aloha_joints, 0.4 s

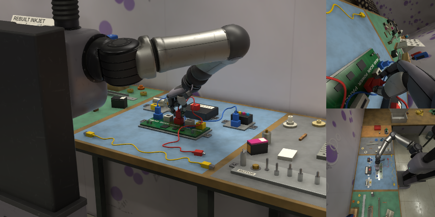R joints 100 42 57 100 -52 -29 -64, 478 -28 46, 15 6 -99, 0 100 6, 5, tips 6 25 104, 14 48 105, 6 38 52, -8 36 47. Torso joints 773. Base. Camera -834 -946 611, 76 57 -32, 59 -81 -3
[1.742, 0.737, 0.991, 1.744, -0.913, -0.504, -1.113, 0.06, 0.006, 0.025, 0.104, 0.014, 0.048, 0.105, 0.006, 0.038, 0.052, -0.008, 0.036, 0.047, 0.773, 0.000, 0.000, 0.000]

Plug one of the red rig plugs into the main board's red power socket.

[1.748, 0.735, 0.984, 1.748, -0.914, -0.506, -1.104, 0.00, 0.014, 0.037, 0.100, 0.015, 0.040, 0.101, 0.006, 0.037, 0.056, -0.008, 0.034, 0.051, 0.773, 0.000, 0.000, 0.000]
